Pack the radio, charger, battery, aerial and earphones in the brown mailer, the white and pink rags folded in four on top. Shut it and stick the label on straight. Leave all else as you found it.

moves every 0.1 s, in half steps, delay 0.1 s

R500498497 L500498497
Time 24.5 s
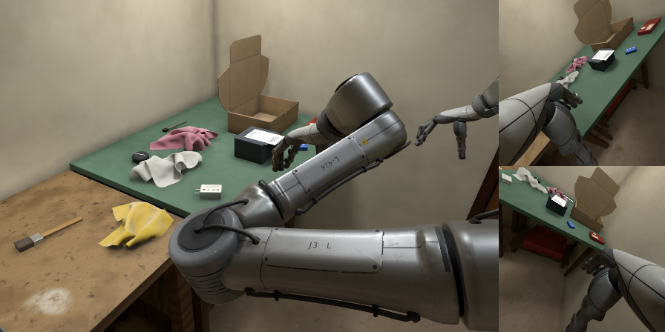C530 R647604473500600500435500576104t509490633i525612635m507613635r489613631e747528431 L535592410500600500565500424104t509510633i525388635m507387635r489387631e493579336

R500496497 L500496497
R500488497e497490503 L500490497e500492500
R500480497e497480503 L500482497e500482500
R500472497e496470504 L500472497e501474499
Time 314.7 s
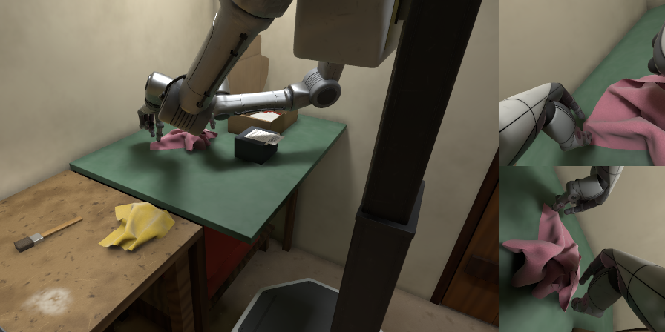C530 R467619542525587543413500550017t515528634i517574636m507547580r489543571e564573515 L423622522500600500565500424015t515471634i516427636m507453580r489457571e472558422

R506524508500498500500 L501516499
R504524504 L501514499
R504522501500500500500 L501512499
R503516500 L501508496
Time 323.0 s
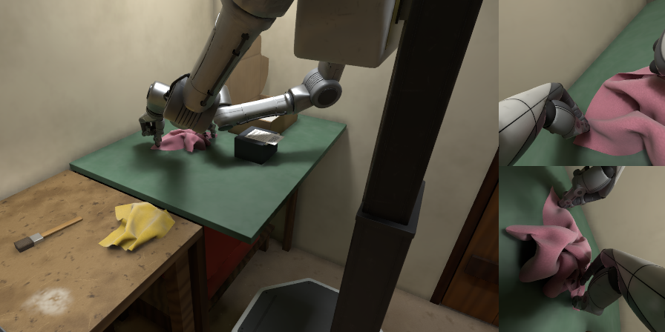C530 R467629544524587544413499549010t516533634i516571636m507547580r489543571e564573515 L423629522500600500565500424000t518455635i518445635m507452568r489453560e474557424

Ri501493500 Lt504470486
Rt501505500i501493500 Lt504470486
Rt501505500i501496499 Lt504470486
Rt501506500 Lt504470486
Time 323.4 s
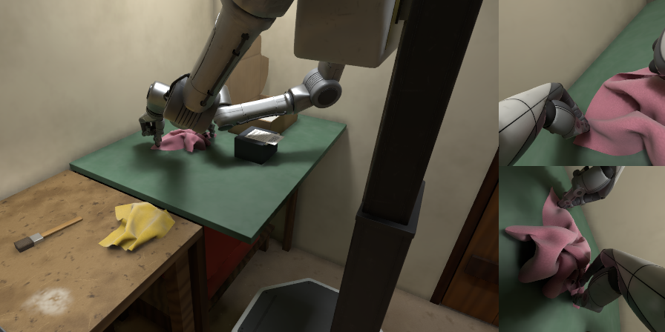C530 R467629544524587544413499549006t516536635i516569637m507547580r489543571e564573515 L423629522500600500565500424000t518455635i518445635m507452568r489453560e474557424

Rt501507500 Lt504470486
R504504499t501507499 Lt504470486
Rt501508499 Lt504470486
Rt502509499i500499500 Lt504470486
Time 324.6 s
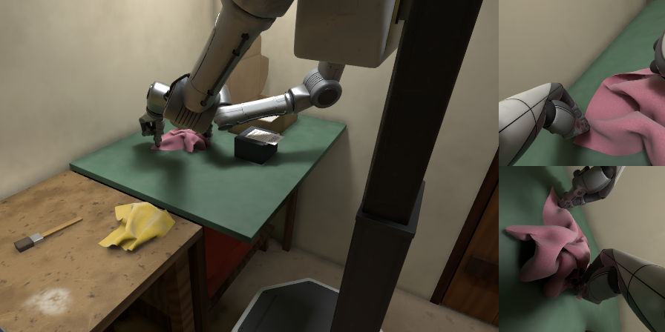C530 R467629544524586544413500549000t518548634i518563635m507548575r489543567e564573515 L423629522500600500565500424000t518455635i518445635m507452568r489453560e474557424

Rt503527487m500500497r500500497 Lt504470486
Rt503527487m500500497r500501497 Lt504470486
R499496496t503527487m500500497r500501497 L499492493t504470486
R496490490t503527487m500500497r500501497 L497484486501496501500t504470486
R489478483t503524488i503477490m500500497 L494474477504494504500t504470486
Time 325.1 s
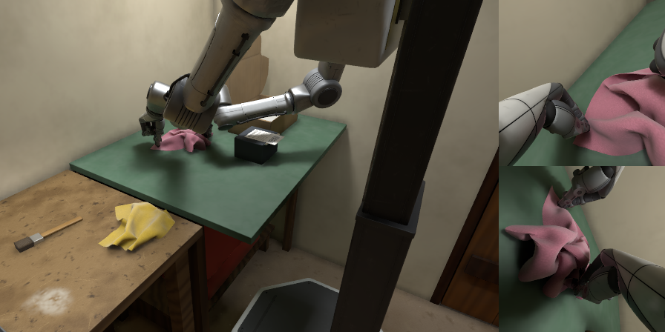C530 R467628544524587544413500549000t518548634i518563635m507548571r489544563e564573515 L423628522500600500565500424000t518455635i518445635m507452568r489453560e474558422

R483466478t501516493i501485494m500501497r500501498 L494464472506494506500t504470486
R477456475t501512496i500489497 L491456463506492506500t504470486
R474452475t501512496r500502499 L488450460507492507500t502484494i503514494
R474452478497498509500t501512496 L486450458509490508500t502484494m500500502r500501501e493512451
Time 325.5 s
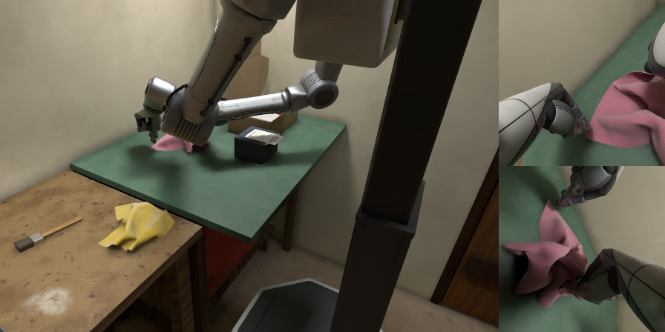C530 R463622540524587543413500549000t518548634i517563635m507549568r489545561e561573513 L421621516496600504569505428000t518455635i518445635m507452568r489453560e474562415

R474450480493494518500t501513495 L487452459509490508500t502483494i502515494m500500503r500501502e480504446
R476450485492492523500t501515494i502487495 L487452459509490511500t502478491i501522491
R474450486493494524500t501515494 L487452459509492511500t503477490m500500501
R474450486493494524500t501513495i502488496 L487452459507492510500t501486495i501515495
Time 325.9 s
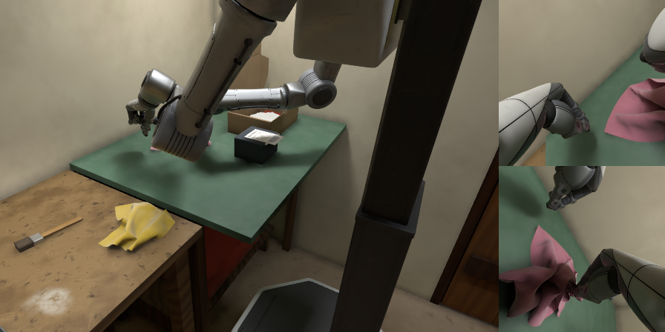C530 R456610535511591540412490546000t518548634i517563635m507549567r489547560e560573513 L417609506487599511574517434000t518455635i519445636m507452571r489454562e472565400

R474450486493494521500t501513495e500498511 L486452458507490510500t500498499i499500500m500501503r500501503
R474448489493494521500t501513495 L486452458507490510500i500499500m500501506r500502506
R476446493495494523500t501513495 L484452459507492510500m500501507r500502506
R482444499497496523500t501513495 L486452461509492511500t502483494i503514495m500500503r500501503
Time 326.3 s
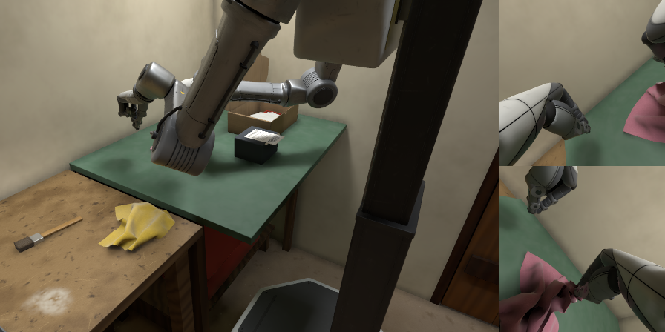C530 R449599533493593535412478543000t518547634i517563635m507549567r489547560e561573515 L413599498479597515576526441000t517457635i518445636m507453575r489456567e474567391

R486444503499496521500t501515494i502487495 L486450461509492511500t501496499i499500500m500500501r500500501
R487444504500496523500t501513495i502488496 L490448465509492511500i499499500m500500501r500500501
R489444509500498523500t501513495 L488444469509494514500m500500502r500500502
R490444510499498521500t501515495i502487496e503494514 L490442473510494515500t502480493i503517493m500500499r500500499
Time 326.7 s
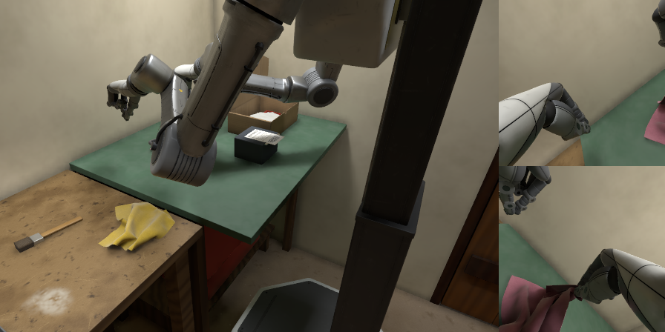C530 R445588533479592534415466540000t518547634i517563635m507549567r489547560e562573516 L410589491471594520577535447000t517457635i518445636m507453577r489456569e475568386

R489444509499498521500t501514495i502489496e502494516 L491442477510494515500t501496499i500500501m500500499r500500499
R489442509500498523500t501514495e500496511 L493442479510496515500m500500501r501500500
R489444509502498521500t501514495i502488496 L493442479509496517500r500500502
R490444507500498523500t501513495 L493440479509496517500t501495499i500501500
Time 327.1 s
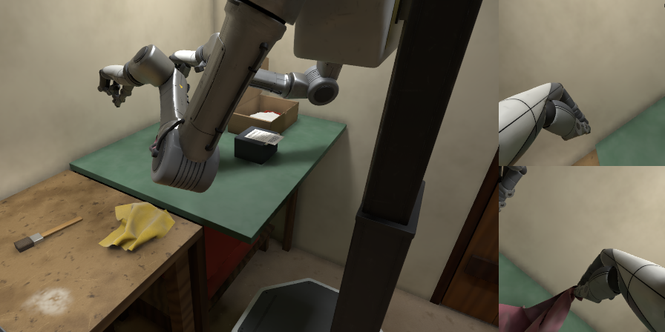C530 R442574536462587533422451539000t518548635i517563635m507549567r489547560e563572519 L407574485459587526574549453000t517458635i518445636m507453578r490456569e476569381

R490444507499498521500t501513495 L493442479510496515500t502482494i502515495m500500499r500500499
R490448507500498520500t501513495 L494446480510494515500t503477492i504520492m500500497r500500497
R492454506500498517500t501514495 L496454482509496514500t502480493i503518493
R494466506500498514500t501514495 L497464486507498510500t501497499i500499500m500500498
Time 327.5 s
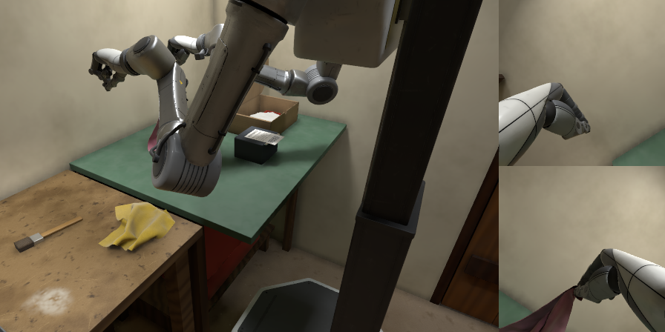C530 R439564537450581532429441539000t518548635i517563635m507549567r489547560e563572519 L405563481449581530569559459000t517456635i518446635m507453578r489456569e477569379

R497476503t501514495 L497474492504498507500m500500501r500500501e493496496
R500486500501500504500t501514495 L499486496m500500502r500500503
Rt501514495 Lt501496499m500500503
Rt501514495 Lt501496499r500500502
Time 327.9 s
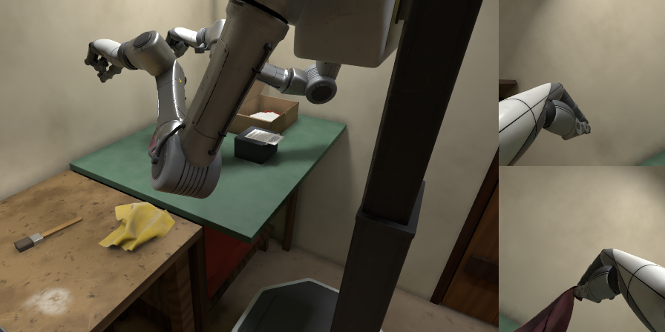C530 R437558538445577532433436538000t518548635i517563635m507549567r489547560e562571519 L404558479444577532567564462000t517458635i518445635m507453577r489456568e477569377

Rt501513495 Lm500500502r500500501
Rt501514495 Lr500500501
Rt501514495
Rt501514495
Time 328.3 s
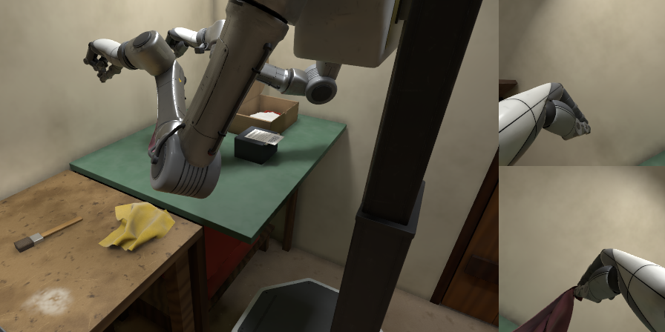C530 R437558538445577532433436538000t518548635i517563635m507549567r489547560e562571519 L404558479444577532567564462000t517458636i518446635m507453580r489456571e477569377

Rt501514495
Rt501514495
Rt501514495
Rt501514495
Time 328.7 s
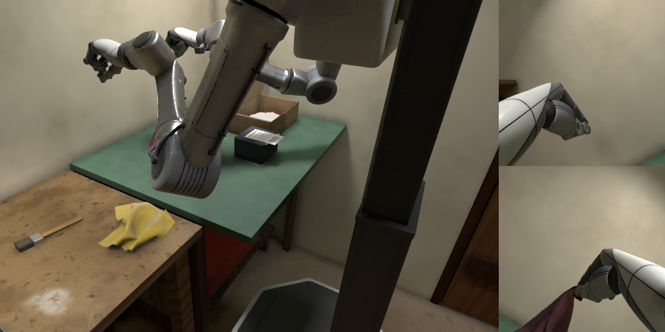C530 R437558538445577532433436538000t518548635i517563635m507549567r489547560e562571519 L404558479444577532567564462000t517458636i518446635m507453580r489456571e477569377

Rt501514495
Rt501514495
Rt501514495
Rt501514495
Rt501514495
Rt501514495
Rt501514495
Rt501514495
Rt501514495
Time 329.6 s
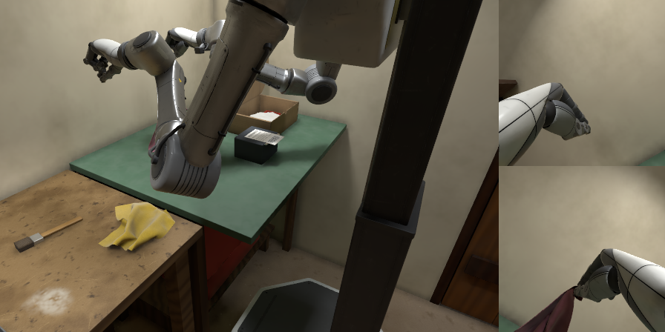C530 R437558538445577532433436538000t518548635i517563635m507549567r489547560e562571519 L404558479444577532567564462000t517458636i518446635m507453580r489456571e477569377

Rt501514495
Rt501514495
Rt501514495
Rt501514495
Rt501514495
Rt501514495
Rt501514495
Rt501514495
Rt501514495
Rt501514495
Rt501514495
Rt501514495
Rt501514495
Rt501514495
Rt501514495
Rt501514495
Rt501514495
Rt501514495
Rt501514495 L504502501t501497499i500498501
Rt501514495 L506512506497502497500t500504500i499491502
Rt501514495 L510526513494504492500t498512499i498482502
Rt501514495 L513540518491504486500t498516499i499486499
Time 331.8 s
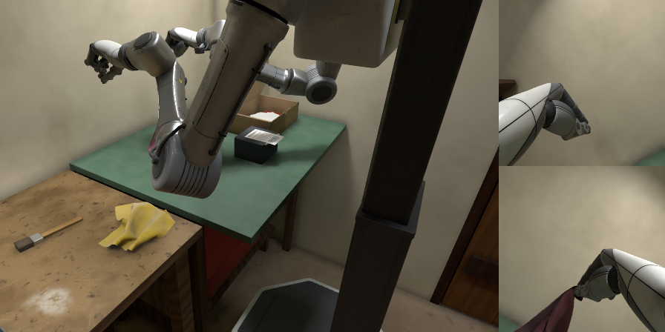C530 R437558538445577532433436538000t518548635i517563635m507549567r489547560e562571519 L405560480446578531567562460000t517459635i518443636m507453580r489456571e477569378

Rt501514495 L519552524489506483500i498484499
Rt501514495 L521560530486510480500
Rt501514495 L523566531486510477500i499493499e482492521
Rt501514495 L521566532484510476500
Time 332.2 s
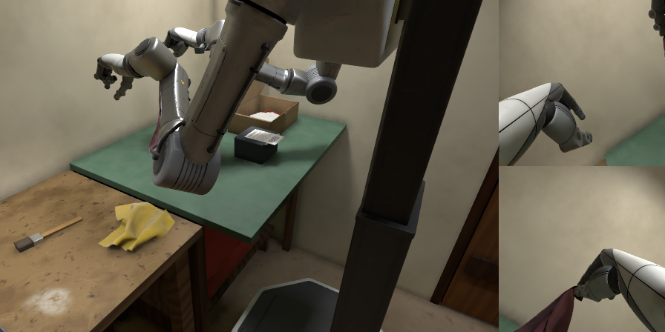C530 R437558538445577532433436538000t518548635i517563635m507549567r489547560e562572519 L409573486459587526572549451018t515474634i516426636m507453580r489456571e475568382

Rt501514495 L520568531484510476500
Rt501514495 L521566532486510477500
Rt501514495 L521566532484510479500
Rt501514495 L520562534484510479500
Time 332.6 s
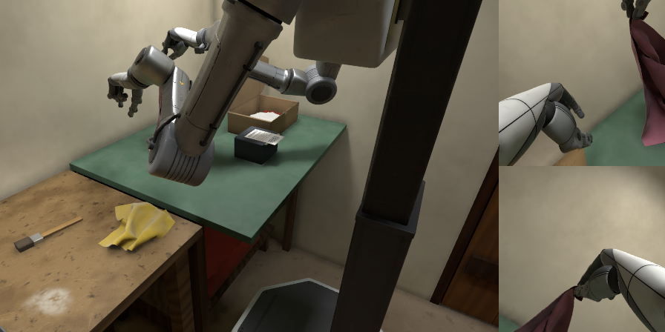C530 R437558538445577532433436538000t518548635i517563635m507549567r489547560e562572519 L414589493477596517575529441019t514474634i516425635m507453580r489456571e473567389

Rt501514495 L519562535486512480500
Rt501514495 L517562539486516483500e475482540
Rt501514495 L516560538486518486500
Rt501514495 L514554534487516487500
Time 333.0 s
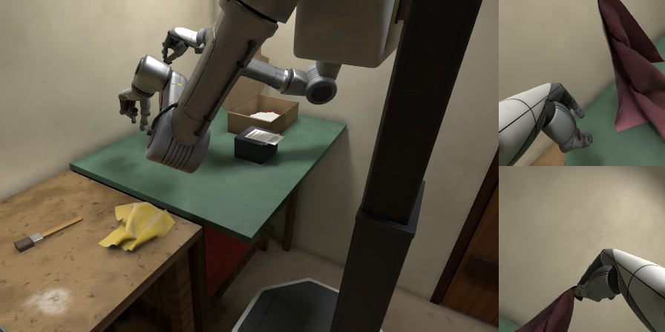C530 R437558538445577532433436538000t518548635i517563635m507549567r489547560e562572519 L418604501491599507571511431019t514474634i516425635m507453580r489456571e469564398

Rt501514495 L513544530491512489500e471474533
Rt501514495 L510530521494510492500e466472523
R501498499t501514495 L504518510496506496500e479482516
Rt501514495 L503506503
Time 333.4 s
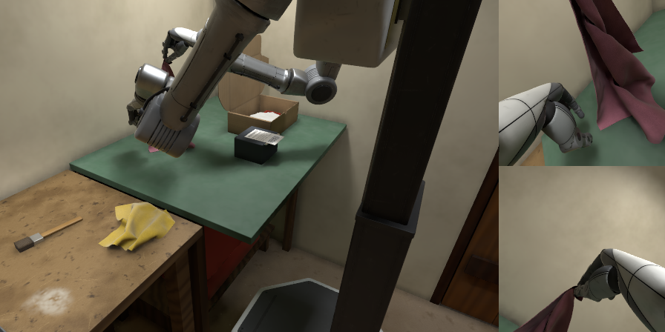C530 R437558538445577532433436538000t518548635i517563635m507549567r489547560e562572519 L421613507499600500565501424019t514474634i516425635m507453580r489456571e464559403

Rt501514495
Rt501514495 L501496499501500499500
Rt501514495
Rt501514495 L501498499
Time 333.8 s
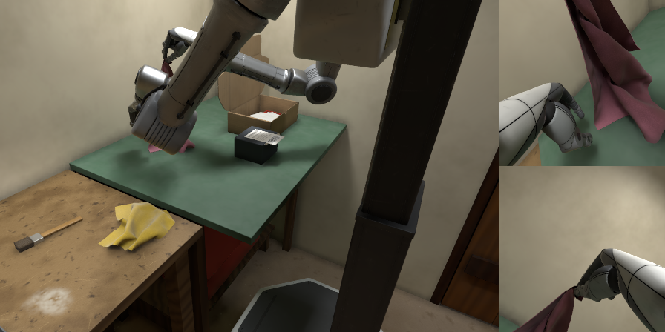C530 R437558538445577532433436538000t518548635i517563635m507549567r489547560e562572519 L421614507500600500565500424019t514474634i516425635m507453580r489456571e463559403

Rt501514495
Rt501514495
Rt501514495
Rt501514495
Rt501514495
Rt501514495
Rt501514495
Rt501514495
Rt501514495 Lt500501500i500498500
Rt501514495 L497502500t500503500i500497500
Rt501514495 L493508499i500497500
Rt501514495 L487514499
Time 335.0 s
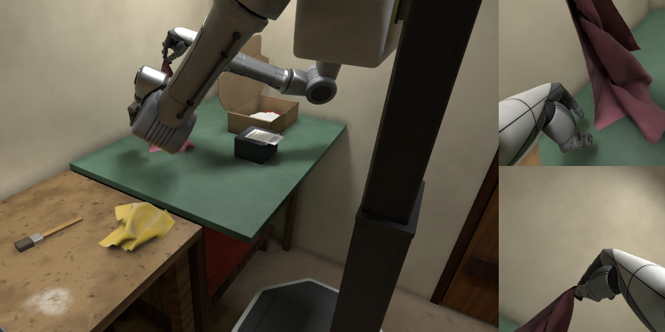C530 R437558538445577532433436538000t518548635i517563635m507549567r489547560e562572519 L420614507500600500565500424022t514476634i516423635m507453580r489456571e463559404

Rt501514495 L482520502
Rt501514495 L477524503
Rt501514495 L476528502
Rt501514495 L482530507
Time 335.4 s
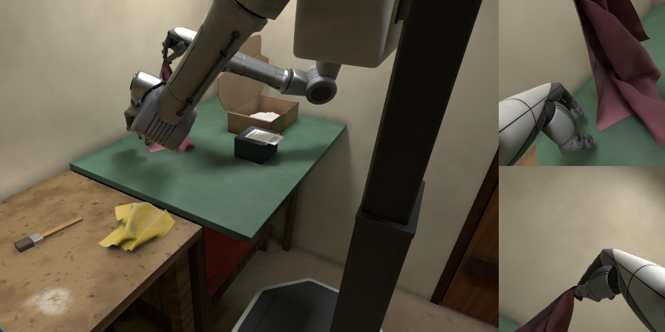C530 R437558538445577532433436538000t518548635i517563635m507549567r489547560e562572519 L416620508500600500565500424024t514477634i516422635m507453580r489456571e463558407

Rt501514495 L492528517
Rt501514495 L509518525
Rt501514495 L520510528
Rt501514495 L524506527
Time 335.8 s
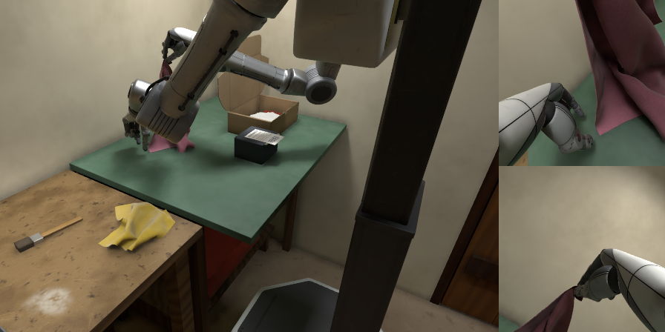C530 R437558538445577532433436538000t518548635i517563635m507549567r489547560e562572519 L415625513500600500565500424024t514477634i516422635m507453580r489456571e465557414

Rt501514495 L523504525
Rt501514495 L517502520
Rt501514495 L513500513
Rt501514495 L507498504
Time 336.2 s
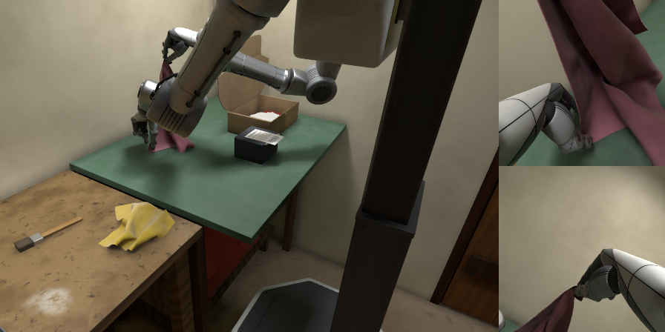C530 R437558538445577532433436538000t518548635i517563635m507549567r489547560e562572519 L419627518500600500565500424024t514477634i516422635m507453580r489456571e468557418

Rt501514495 L503498500
Rt501514495
Rt501514495
Rt501514495 Lt501498500i500501500
Rt501514495 Lt501494500i500504500
Rt501514495
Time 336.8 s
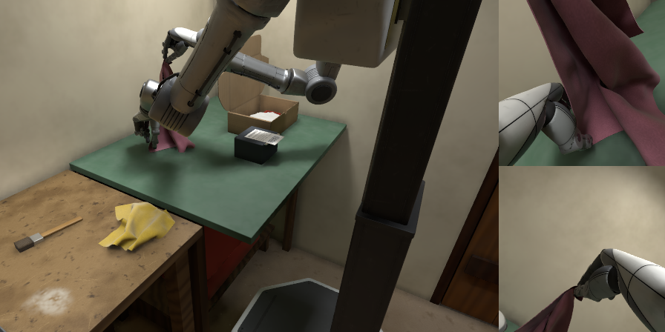C530 R437558538445577532433436538000t518548635i517563635m507549567r489547560e562572519 L419627519500600500565500424021t514475634i516423635m507453580r489456571e468557419

Rt501514495 Lt501495500i500504500
Rt501514495 Lt501496500i500504500
Rt501514495 Lt501496500i500504500
Rt501514495 Lt501496500i500505500
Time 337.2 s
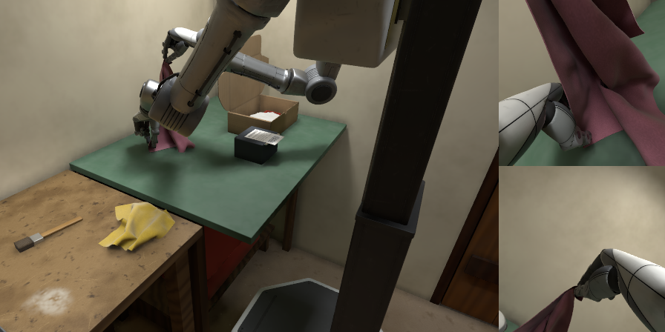C530 R437558538445577532433436538000t518548635i517563635m507549567r489547560e562572519 L419627519500600500565500424013t515469634i517427635m507453580r489456571e468557419

Rt501514495 Lt501496500i500505500
Rt501514495 Lt501496500i500505500
Rt501514495 Lt501496500i500505500
Rt501514495 Lt500496500i500505500
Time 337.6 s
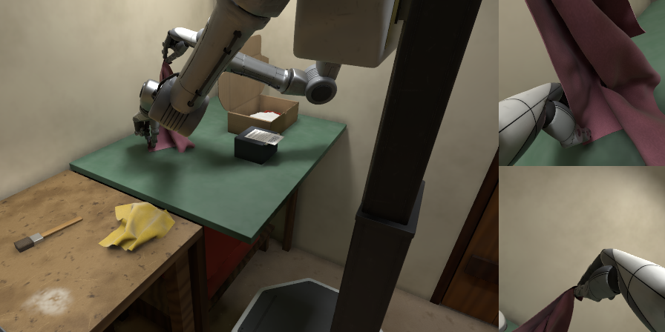C530 R437558538445577532433436538000t518548635i517563635m507549567r489547560e562572519 L419627519500600500565500424005t516464634i517433636m507453580r489456571e468557419

Rt501514495 Lt500496500i500505500
Rt501514495 Lt501496500i501505500
Rt501514495 Lt501496500i501505500
Rt501514495 Lt501496500i501505500
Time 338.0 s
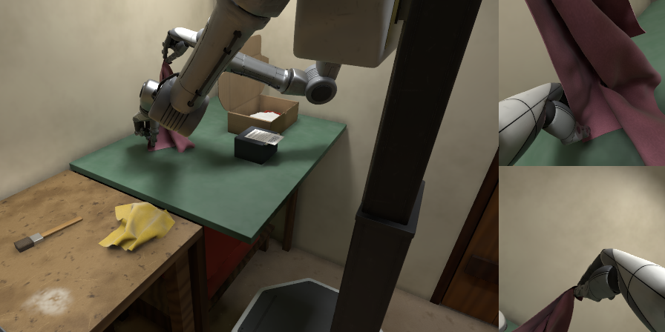C530 R437558538445577532433436538000t518548635i517563635m507549567r489547560e562572519 L419627519500600500565500424000t517460634i518439636m507453580r489456571e468557419

Rt501514495 Lt500496500i500505500
Rt501514495 Lt500496500i500505499
Rt501514495 Lt501496500i501506499
Rt501514495 Lt501495500i501506498
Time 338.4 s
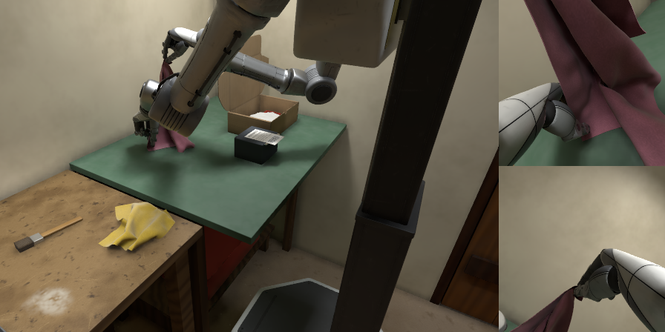C530 R437558538445577532433436538000t518548635i517563635m507549567r489547560e562572519 L419627519500600500565500424000t517457635i518442636m507453580r489456571e468557419

Rt501514495 Lt501494500
Rt501514495 Li500502499
Rt501514495 Lt501487495i502512496m500500499r500500499
Rt501514495 Lt503477490i505524490m500500497r500500497
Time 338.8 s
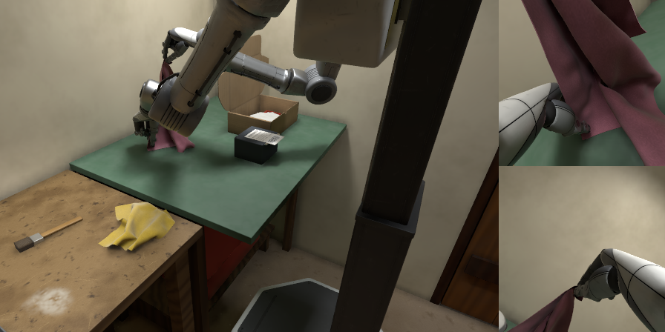C530 R437558538445577532433436538000t518548635i517563635m507549567r489547560e562572519 L419627519500600500565500424000t517456636i517442636m507453580r489456571e468557419

Rt501514495 Lt504469485i506532485
Rt501514495 Lt504468485m500500497r500500497
Rt501514495 Lt504468485m500500497r500500497
Rt501514495 Lt504468485m500500497r500500497
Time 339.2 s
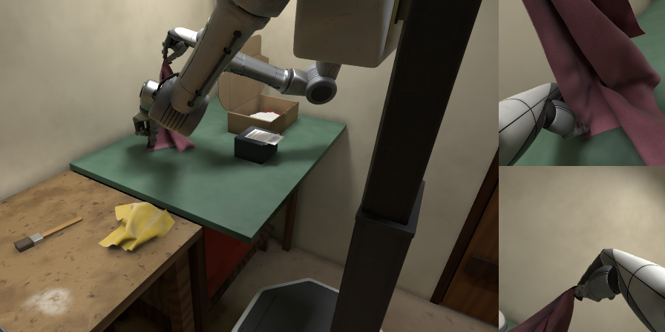C530 R437558538445577532433436538000t518548635i517563635m507549567r489547560e562572519 L419627519500600500565500424000t517456635i518445636m507453576r489456567e468557419

Rt501514495 Lt504468485m500500497r500500497
Rt501514495 Lt504468485m500500497r500499497
Rt501514495 Lt504468485m500500497r500499497
Rt501514495 Lt504468485m500500497r500499497
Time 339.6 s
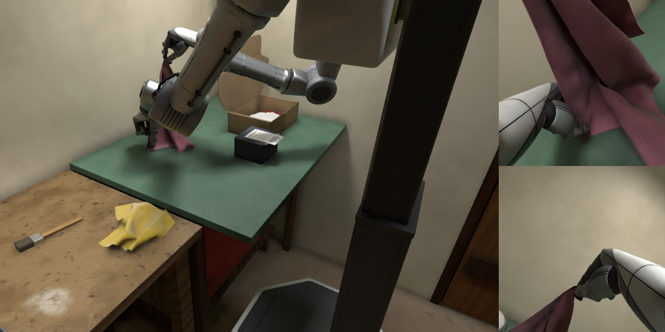C530 R437558538445577532433436538000t518548635i517563635m507549567r489547560e562572519 L419627519500600500565500424000t517456635i518445636m507453572r489455563e468557419

Rt501514495 Lt504468485m500500497
Rt501514495 Lt504468485m500499497r500499498
Rt501514495 Lt504468485
Rt501514495 Lt504468485r500498499
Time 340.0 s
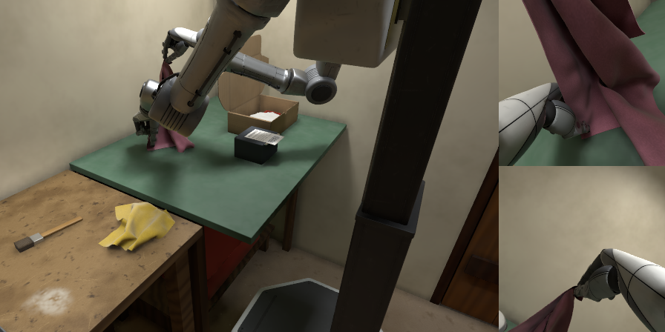C530 R437558538445577532433436538000t518548635i517563635m507549567r489547560e562572519 L419627519500600500565500424000t517456635i518445636m507452569r489454561e468557419

Rt501514495 Lt504468485m500499499
Rt501514495 L499492493t504468485
Rt501514495 L497484489500502500500t504468485
Rt501514495 L494476480t504468485
Rt501514495 L491468475t504468485
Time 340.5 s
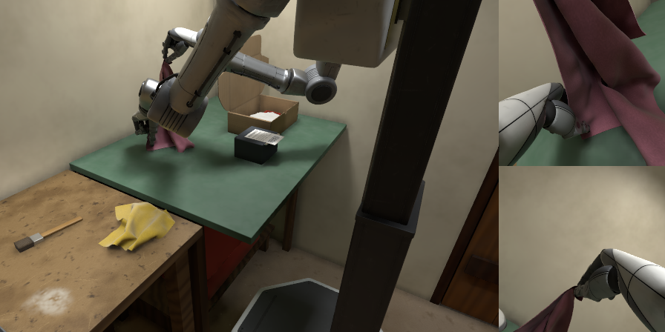C530 R437558538445577532433436538000t518548635i517563635m507549567r489547560e562572519 L419625517500600500565500424000t517456635i518445636m507451568r489453560e466557416

Rt501514495 L491460472503498503500t504468485
Rt501514495 L491456469506494506500t504468485e487506459
Rt501514495 L491454466509490508500t504468485
Rt501514495 L493452468511490511500t504468485
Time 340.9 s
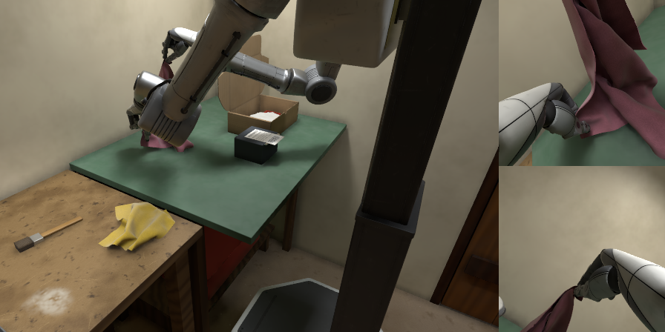C530 R437558538445577532433436538000t518548635i517563635m507549567r489547560e562572519 L416616511497600503567505426000t517456635i518445636m507451568r489453560e465559406

Rt501514495 L493452468513488513500t504468485
Rt501514495 L493454468511488514500t504468485
Rt501514495 L494454469510488513500t504468485
Rt501514495 L491454469511488511500t504468485
